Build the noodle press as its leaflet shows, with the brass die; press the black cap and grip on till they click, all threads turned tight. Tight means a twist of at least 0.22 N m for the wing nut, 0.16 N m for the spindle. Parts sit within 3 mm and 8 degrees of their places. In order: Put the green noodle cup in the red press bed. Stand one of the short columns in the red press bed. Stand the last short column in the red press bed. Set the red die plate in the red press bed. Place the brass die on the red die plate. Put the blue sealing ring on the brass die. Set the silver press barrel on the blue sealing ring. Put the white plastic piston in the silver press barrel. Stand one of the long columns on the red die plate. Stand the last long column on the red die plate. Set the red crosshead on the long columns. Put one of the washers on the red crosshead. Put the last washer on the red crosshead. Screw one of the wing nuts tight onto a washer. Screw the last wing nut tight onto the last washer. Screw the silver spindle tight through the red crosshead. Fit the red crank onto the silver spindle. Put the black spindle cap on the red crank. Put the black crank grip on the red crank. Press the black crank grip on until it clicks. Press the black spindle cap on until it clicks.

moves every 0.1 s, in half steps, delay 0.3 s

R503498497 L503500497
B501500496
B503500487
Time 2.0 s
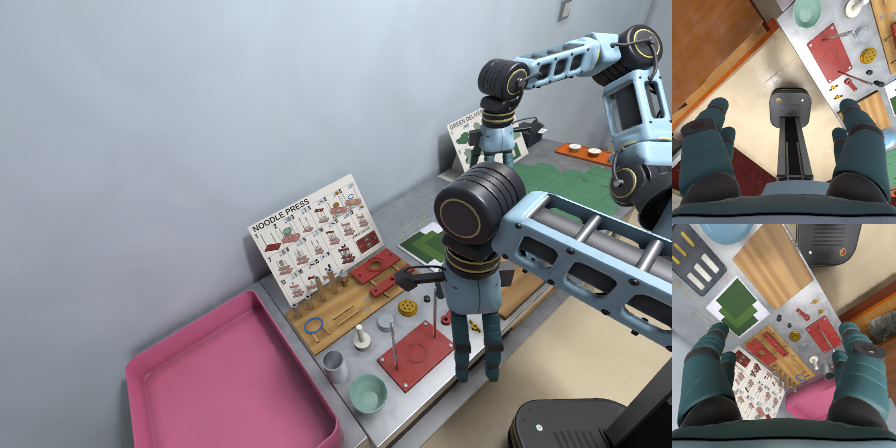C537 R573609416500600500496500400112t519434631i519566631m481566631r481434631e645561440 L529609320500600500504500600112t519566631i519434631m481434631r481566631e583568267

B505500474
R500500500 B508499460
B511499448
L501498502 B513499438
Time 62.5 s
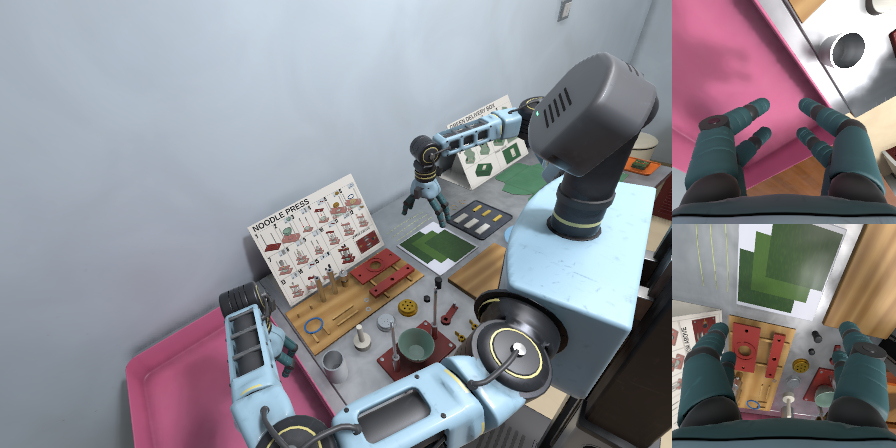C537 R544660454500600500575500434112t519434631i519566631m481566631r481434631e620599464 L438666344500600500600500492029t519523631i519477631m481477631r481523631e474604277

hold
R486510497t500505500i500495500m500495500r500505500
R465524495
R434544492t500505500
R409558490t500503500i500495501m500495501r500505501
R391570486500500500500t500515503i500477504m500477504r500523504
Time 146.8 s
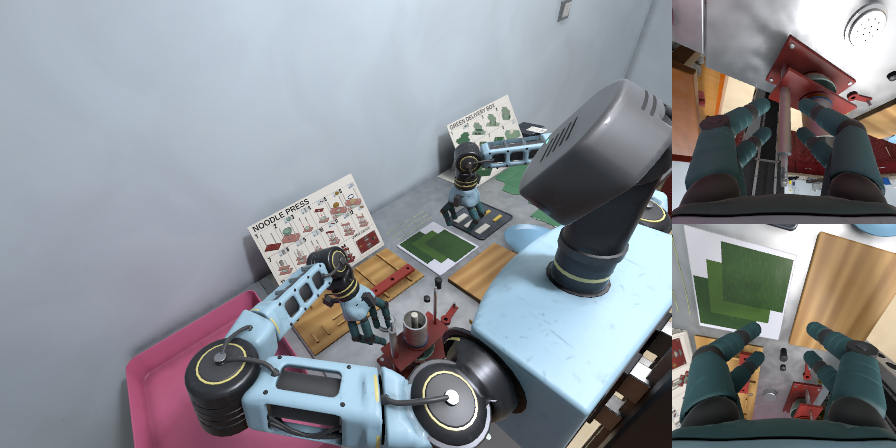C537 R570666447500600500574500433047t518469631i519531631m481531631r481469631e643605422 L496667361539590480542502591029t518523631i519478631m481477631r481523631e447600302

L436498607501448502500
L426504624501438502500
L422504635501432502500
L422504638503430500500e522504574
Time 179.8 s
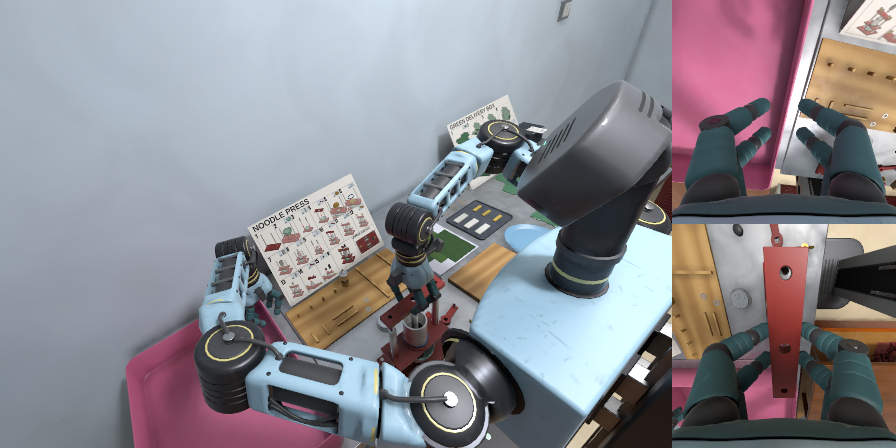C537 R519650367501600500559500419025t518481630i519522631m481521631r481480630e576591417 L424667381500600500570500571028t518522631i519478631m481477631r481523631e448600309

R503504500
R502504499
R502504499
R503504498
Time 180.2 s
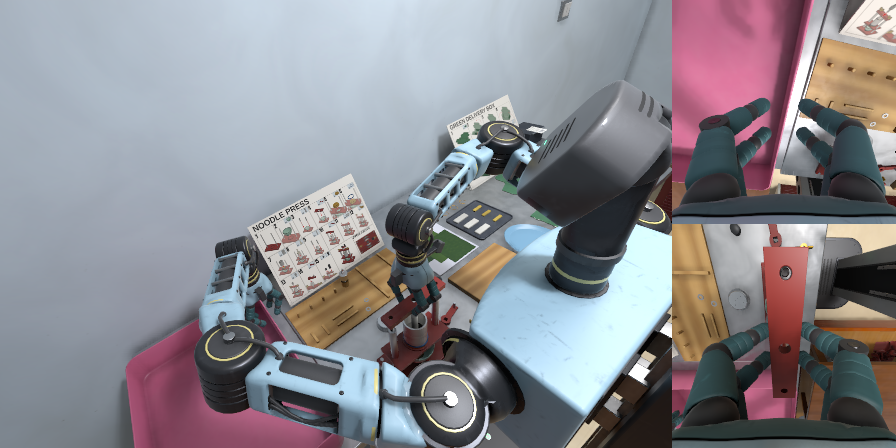C537 R519651367501600499559499419025t518481630i519522631m481521631r481480630e576592418 L424667381500600500570500571028t518522631i519478631m481477631r481523631e448600309

hold
hold
R503500500
hold
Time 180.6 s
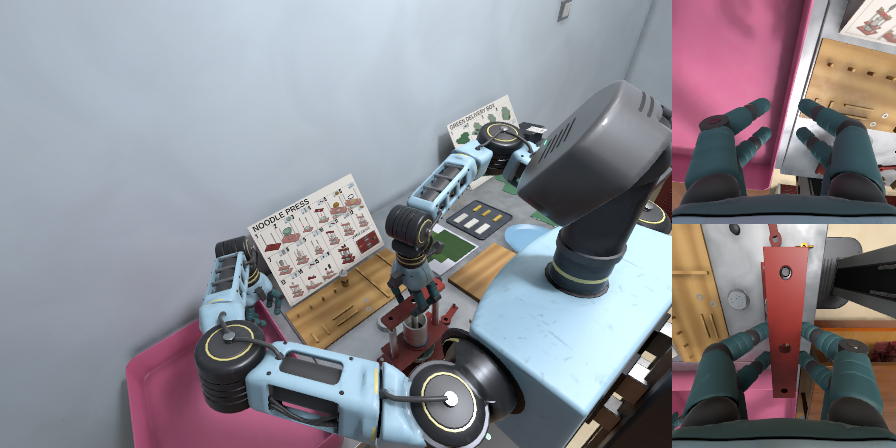C537 R519652367501600499559499419025t518481630i519522631m481521631r481480630e576592418 L424667381500600500570500571028t518522631i519478631m481477631r481523631e448600309

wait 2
R504510499
R503522500
R503530500
R503528500
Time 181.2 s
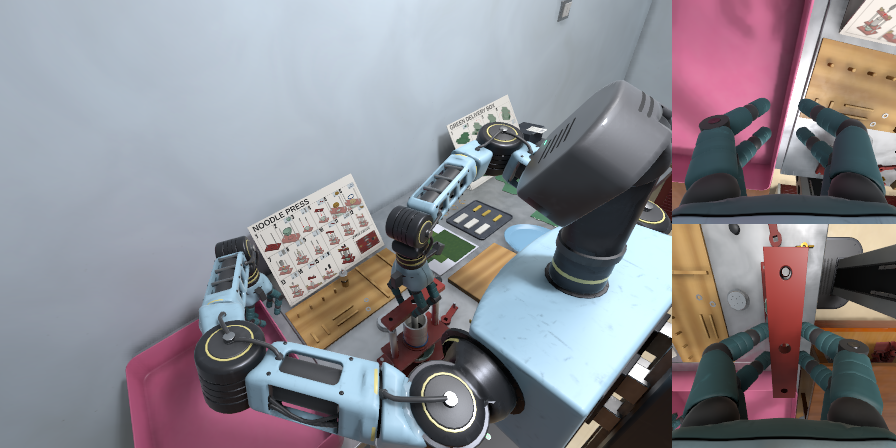C537 R519653367501600499559499419025t518481630i519522631m481521631r481480630e576592418 L424667381500600500570500571028t518522631i519478631m481477631r481523631e448600309

R504524499
R504518499t500527487i500456472m500457472
R504510499
R503504500501500502500
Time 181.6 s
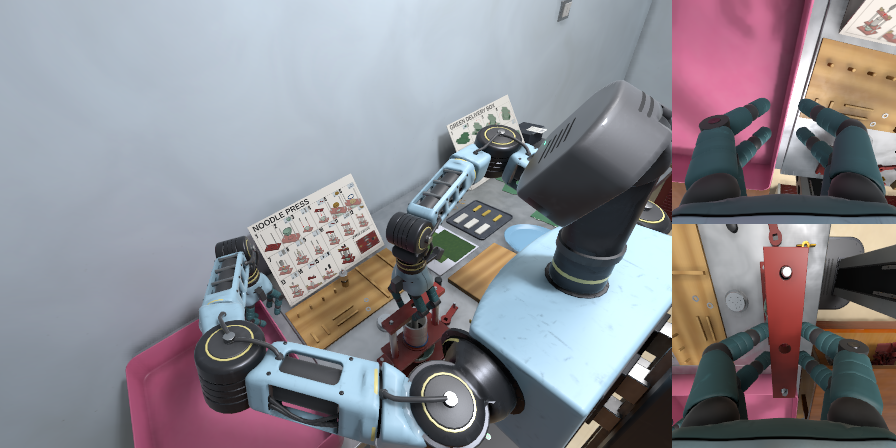C537 R519658367501600499559499419025t518481630i519522631m481521631r481480630e575594418 L424667381500600500570500571028t518522631i519478631m481477631r481523631e448600309

hold
hold
hold
Rt500514495i500475490m500475490r500523490
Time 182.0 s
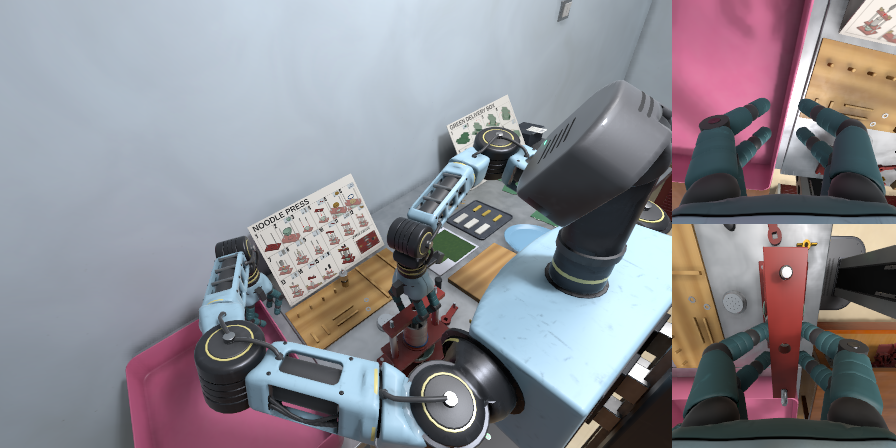C537 R519660367501600499559499419025t518480630i519522631m481521631r481480630e575595418 L424667381500600500570500571028t518522631i519478631m481477631r481523631e448600309

R502498499t500499500i500499500m500501500r500501500
Rt500498500i500502500m500502500r500498500
R502496499t500496500i500504500m500504500r500496500
R503482500t500493500i500507500m500507500r500493500
R503466500t500492501i500507500m500507500r500492500
R504456499t500495501i500504500m500505500r500495500
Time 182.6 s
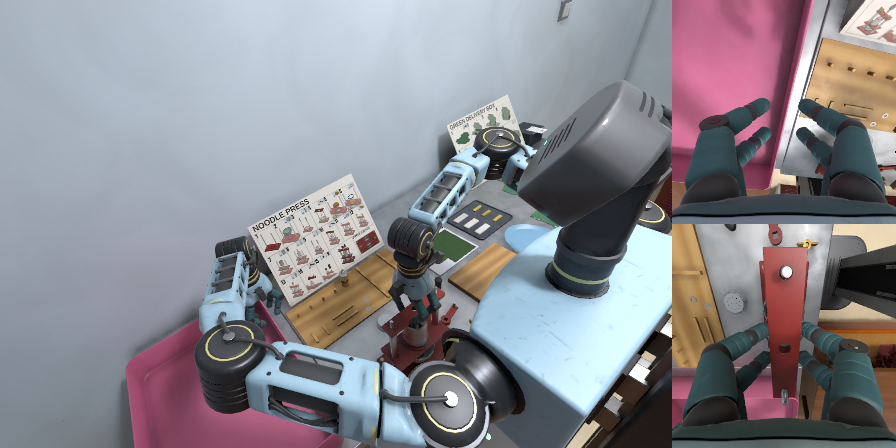C537 R519660367501600500559499419030t518478630i519524631m481524631r481477631e575595418 L424667381500600500570500571028t518522631i519478631m481477631r481523631e448600309

R504456499m500502500
R503470498
hold
R503494500
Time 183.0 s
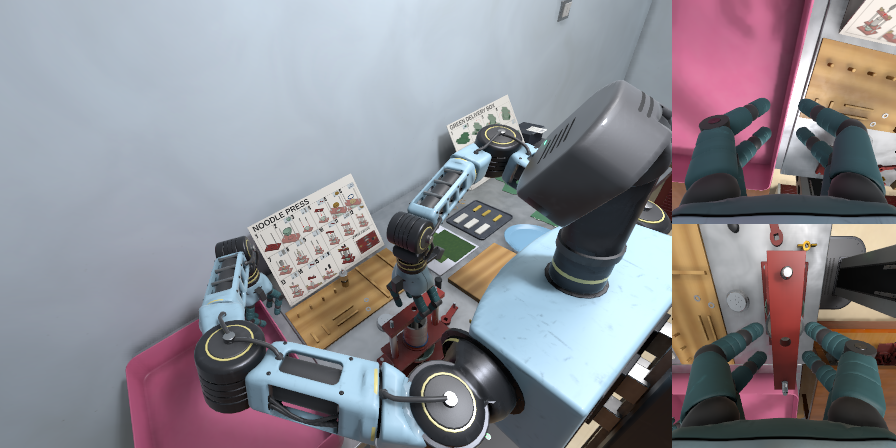C537 R519654367500600500559499419044t518470631i519530631m481530631r481471631e576592418 L424667381500600500570500571028t518522631i519478631m481477631r481523631e448600309

R503498500
hold
hold
hold
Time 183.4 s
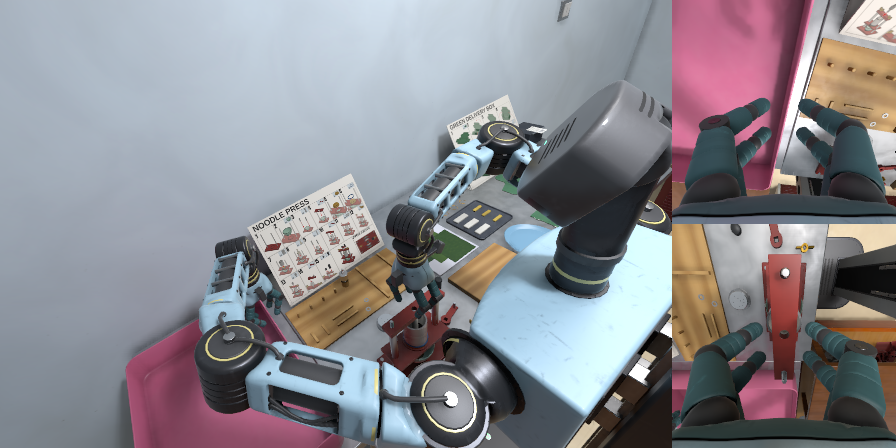C537 R519651368501600500559499419044t518470631i519530631m481530631r481471631e576591418 L424667381500600500570500571028t518522631i519478631m481477631r481523631e448600309

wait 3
Rt500498500i500502500m500502500r500498501
Rt500489502i500511502m500511502r500489503
Rt500476502i500523502m500523502r500476502
Rt500470500i500531500m500531500r500469500
Rt500475498i500527498m500527498r500473498
hold
hold
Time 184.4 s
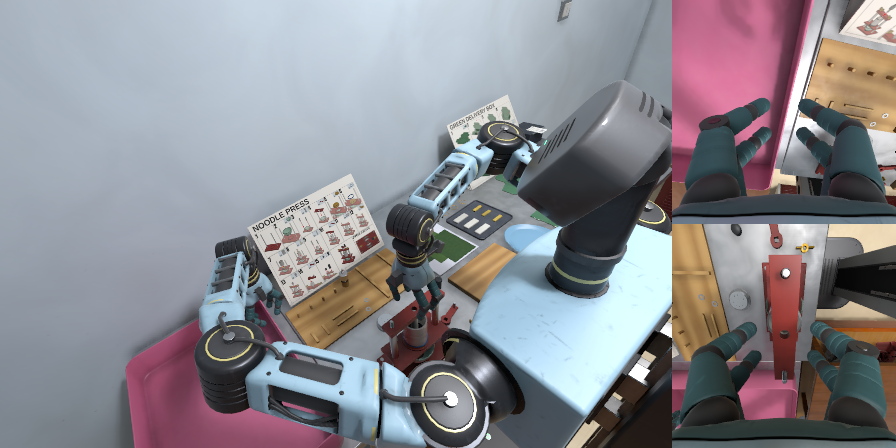C537 R519652368501600500559499419075t518454634i519544633m481544633r481456634e576591418 L424667381500600500570500571028t518522631i519478631m481477631r481523631e448600309

hold
hold
R503482500500498500500t500512500i500488500m500488500r500511500
R501466504500492500500i500488500m500488500
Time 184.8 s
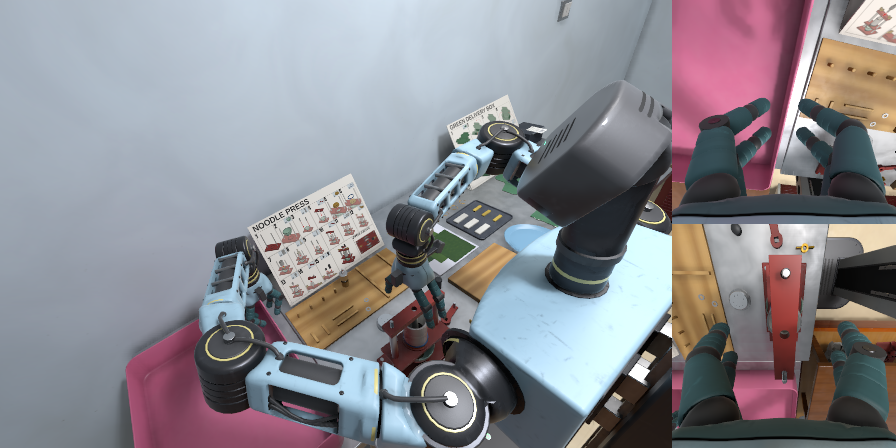C537 R519652368501600500559499419112t518434631i519566631m481566631r481435631e576591418 L424667381500600500570500571028t518522631i519478631m481477631r481523631e448600309

R495458514500468500500t500510499i500489499m500489499r500510499
R487464525500442500500t500510499i500490499m500490499r500509499
R478480540500414500500t500511498i500489499m500489499r500510499
R472496549500396500500t500512492i500488493m500488493r500511496
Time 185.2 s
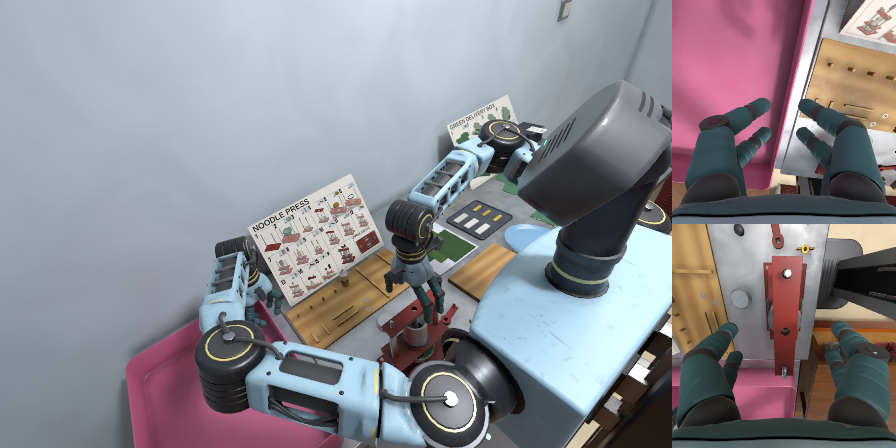C537 R519647368501600500563499422093t518446632i519555631m481555631r481445632e577590418 L424667381500600500570500571028t518522631i519478631m481477631r481523631e448600309

R471510555500388500500t500515485i500487487m500486487r500512489
R472514552501388502500t500515483i500483483m500483483r500517483
R479516541501408502500t500512487i500486485m500486485r500515484
R484516532501428502500t500509492i500490490m500490490r500512488
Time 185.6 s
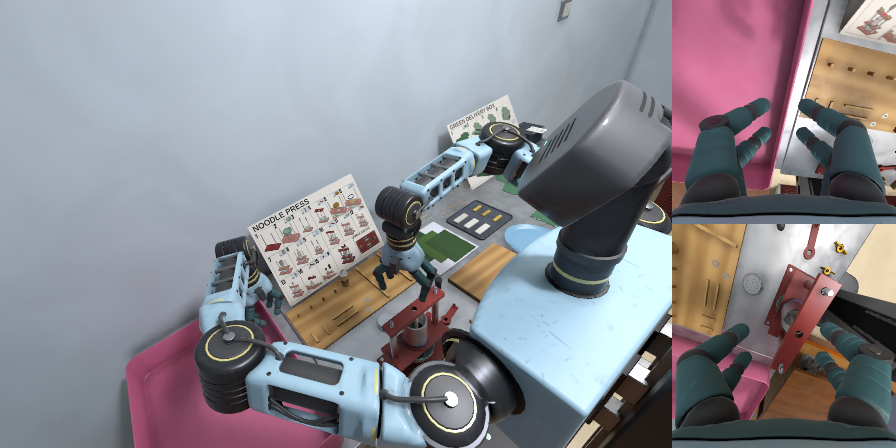C537 R514646376501600499594499466063t518462624i519541626m481541626r481457628e577594419 L424667381500600500570500571028t518522631i519478631m481477631r481523631e448600309

R487524525501440502500t500509496i500491494m500492494r500509492
R486538528501438502500t500509498i500492497m500492497r500508496
R481558535500422503500t500503499i500492498m500492498r500508498e499530506
R477576545498404501500t500504498i500498498m500498498r500503498
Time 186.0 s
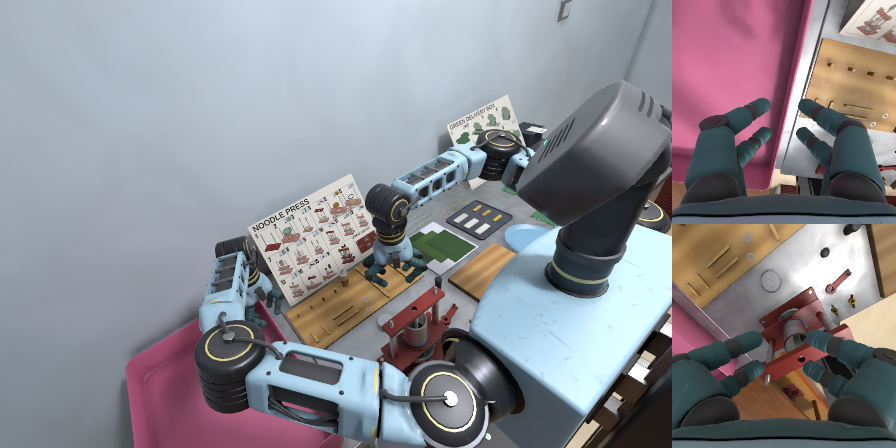C537 R510649382501600500599499513034t518476610i519526611m481526611r481474611e576597420 L424667381500600500570500571028t518522631i519478631m481477631r481523631e448600308

R472590552500390500500t500508495i500491493m500491493r500510493
R471596555501384502500t500502499i500496498m500496498r500504498
R469598554500382503500t500504498i500491496m500491496r500509496
R470598556500380503500t500497503i500502503m500502503r500498503
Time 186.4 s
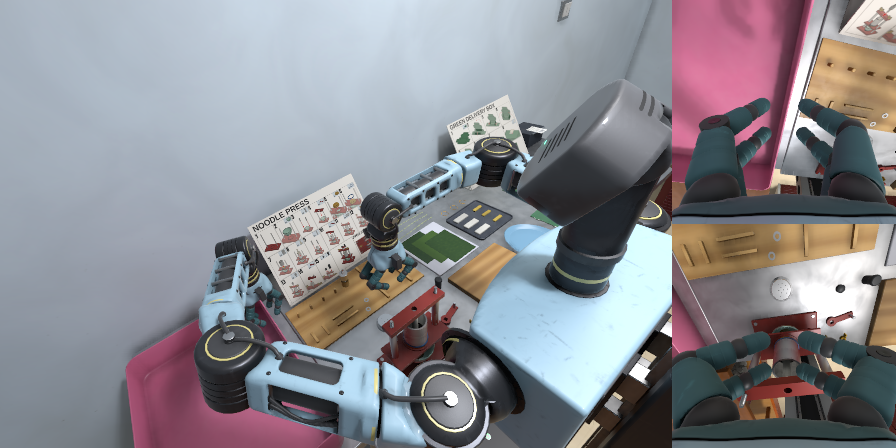C537 R506660389501600500580499560020t518483607i519519608m481519608r481481608e576603420 L424667381500600500570500571028t518522631i519478631m481477631r481523631e448600309

R470598556500380503500
R470598556500380503500
R470598553500380503500
R472598552501384502500t500499500
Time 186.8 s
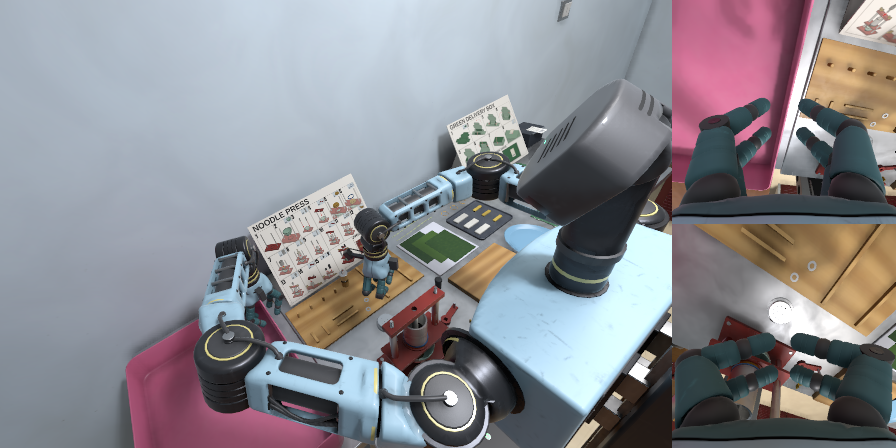C537 R500677398501600499524500597016t518484608i519516608m481516608r481484608e573612419 L424667381500600500570500571028t518522631i519478631m481477631r481523631e448600308

R476594544502402503500
R483588533502426503500
R491570517501456504500
R498550507
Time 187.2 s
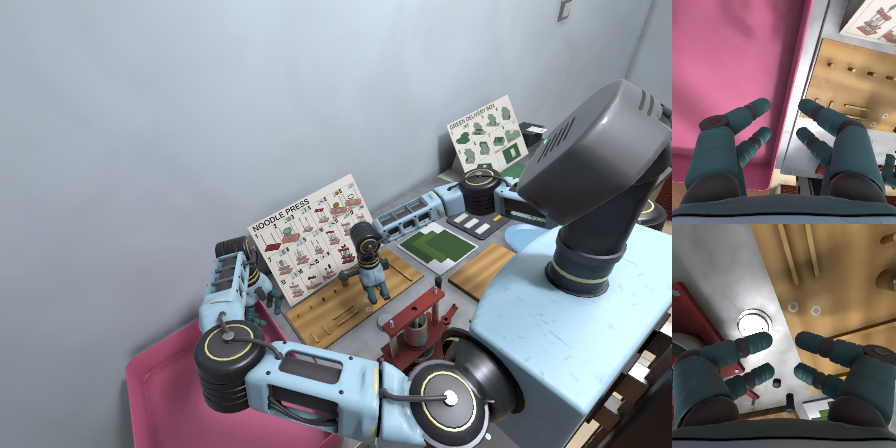C537 R495693407501600499460501591020t518482609i519518609m481518609r481482609e569621415 L424667381500600500570500571028t518522631i519478631m481477631r481523631e448600308

R501526502
R501512502
hold
hold
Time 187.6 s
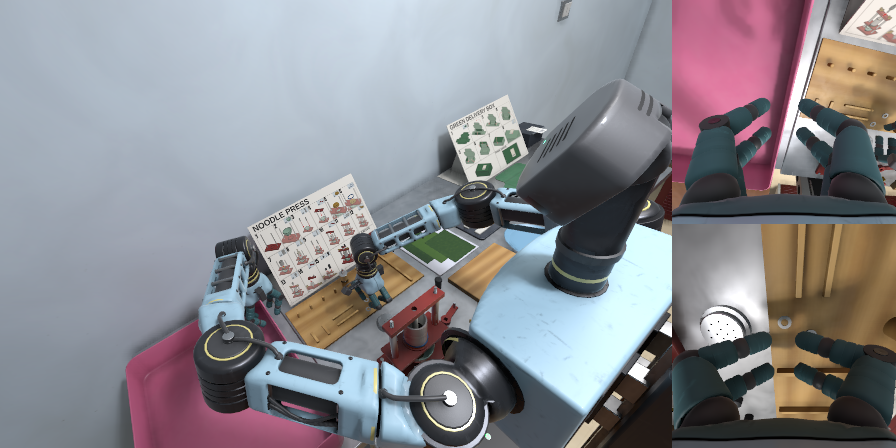C537 R494703410500600500443500582020t518482609i519518609m481518609r481482609e567626412 L424667381500600500570500571028t518522631i519478631m481477631r481523631e448600308

hold
R502514499
R502528499
R502536499
R502530499
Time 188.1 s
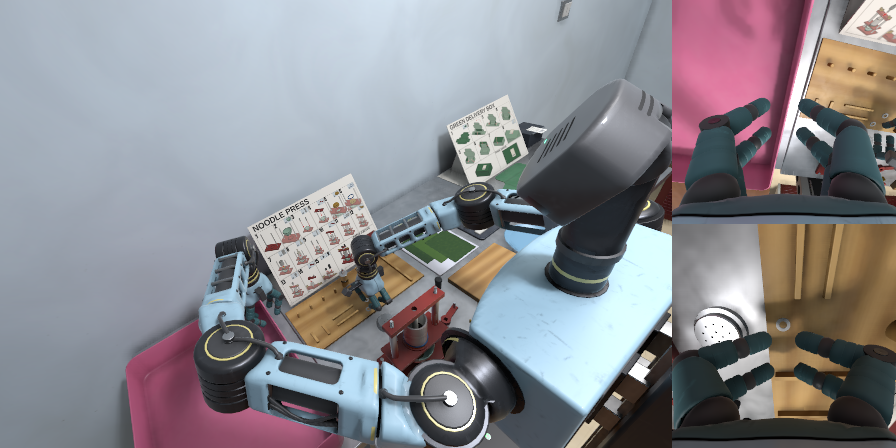C537 R494704410500600500443500582020t518482609i519518609m481518609r481482609e567626412 L424667381500600500570500571028t518522631i519478631m481477631r481523631e448600308

R503520500
R504510499500500500500
hold
Rt500505500i500495500m500495500r500505500
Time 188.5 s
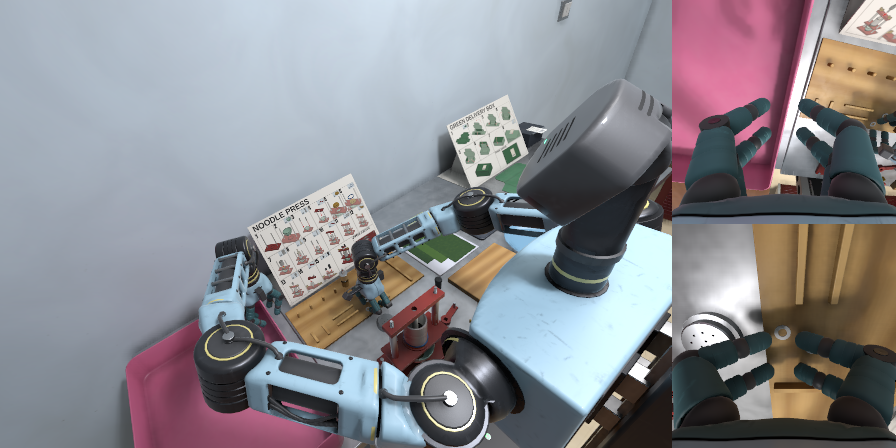C537 R493709410500600500443500582020t518482609i519518609m481518609r481482609e566629410 L424667381500600500570500571028t518522631i519478631m481477631r481523631e448600309

hold
Rt500505500
R502500499t500505500i500495500m500496500r500505500
Rt500504501m500496501
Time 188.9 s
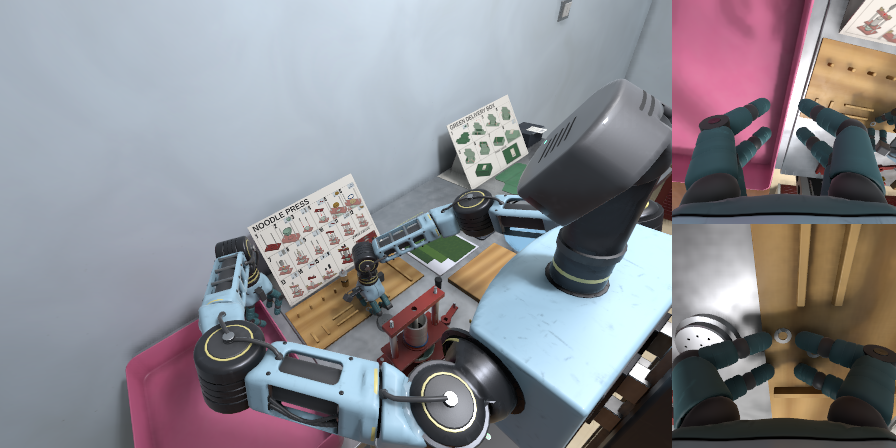C537 R494710410500600500443500582015t518484609i519516609m481516609r481484609e566629410 L424667381500600500570500571028t518522631i519478631m481477631r481523631e448600309

Rt500504501i500496501m500496501r500504501
Rt500501501i500500501m500496501r500504501
Rt500499500m500495500r500505500
Rt500501500m500497500r500503500
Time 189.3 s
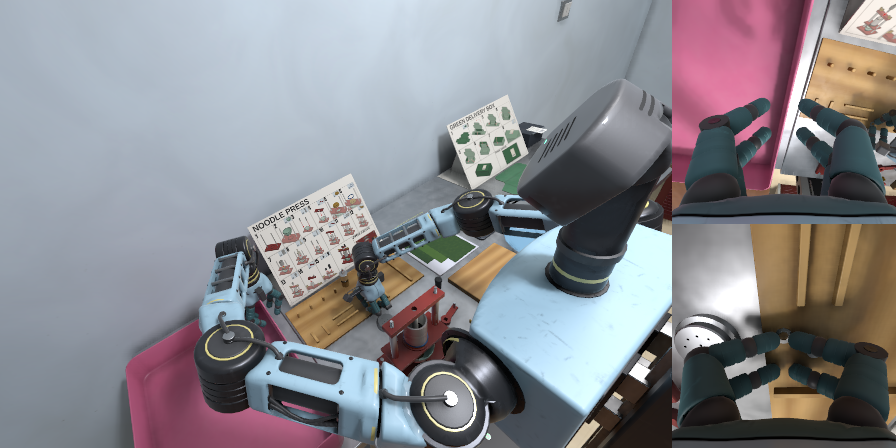C537 R493710410500600500443500582005t518490609i519511609m481511609r481489609e566629410 L424667381500600500570500571028t518522631i519478631m481477631r481523631e448600309

Rt500502499i500497498m500498498r500501498
Rt500504498i500495497m500498497r500502497
hold
Rm500498498
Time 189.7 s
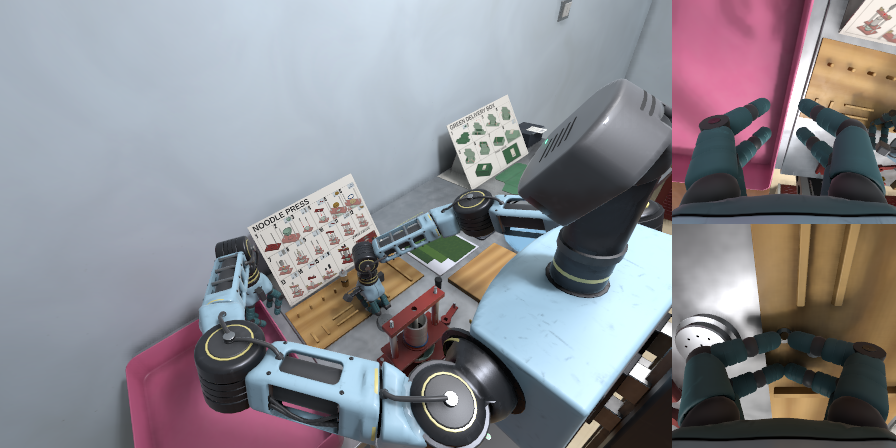C537 R493710410500600500443500582005t518490609i519511609m481506608r481493608e566629410 L424667381500600500570500571028t518522631i519478631m481477631r481523631e448600309

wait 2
R503486500
R503470498
R506438488
R511410474
R520386450
R525374428
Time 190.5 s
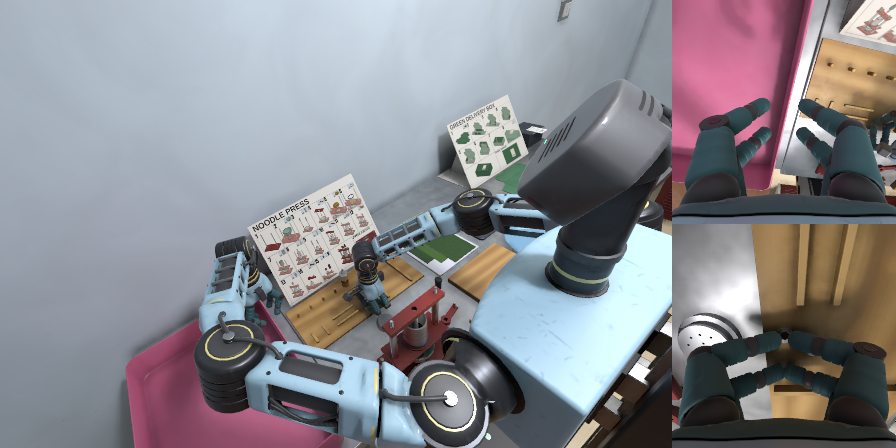C537 R493707410500600500443500582005t518490609i519511610m481506608r481493608e567627412 L424667381500600500570500571028t518522631i519478631m481477631r481523631e448600309

R530368411
R532366407
R532374410
R530386417
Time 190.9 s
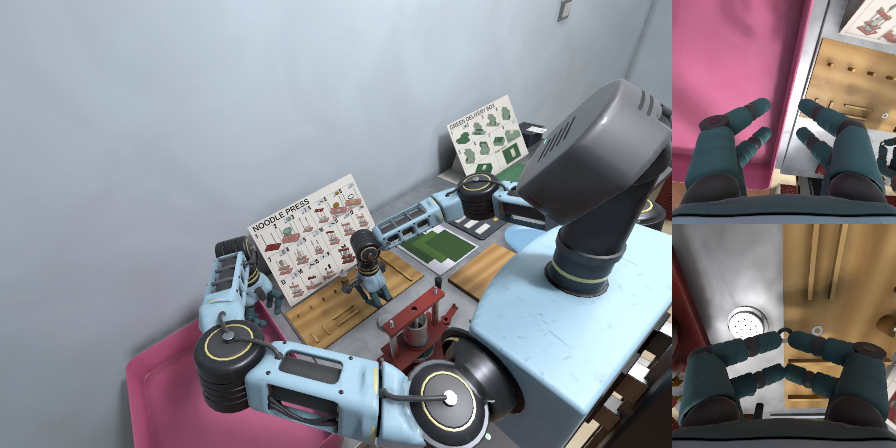C537 R496689401499600500443499582005t518490609i519511610m481506608r481493608e570617417 L424667381500600500570500571028t518522631i519478631m481477631r481523631e448600308

R523412435
R520436450
R518448451
R520448444
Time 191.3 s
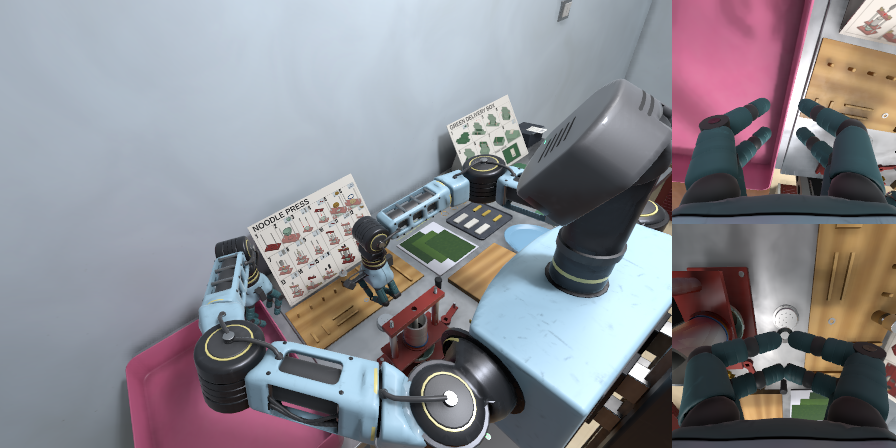C537 R501669387499600500443499582005t518491609i519511610m481506608r481493608e571608417 L424667381500600500570500571028t518522631i519478631m481477631r481523631e448600309

R520454444
R518458448
R520458444
R521454436
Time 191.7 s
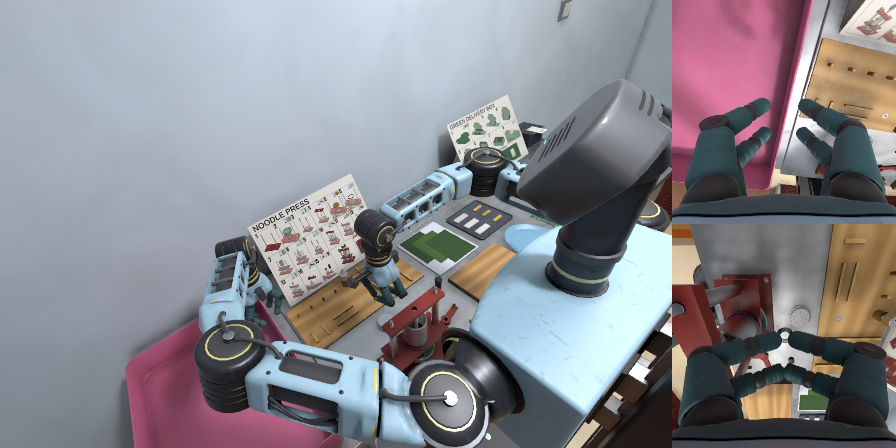C537 R503660378500600500443500582005t518491609i519511610m481506608r481493608e570604416 L424667381500600500570500571028t518522631i519478631m481477631r481523631e448600309

R523458437
R520470444497500500500
R518488454
R515506461
